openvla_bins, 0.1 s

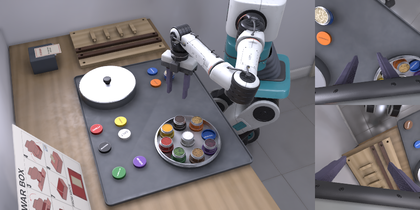R -22 -545 1616, 1 72 70, -25 68 -69, 128. L 78 -51 1358, -2 76 65, 86 34 -38, 58. Base. Camera 983, -1 -72 -69

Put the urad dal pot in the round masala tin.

128 128 128 128 128 128 255 125 115 141 129 125 124 115 128 128 128
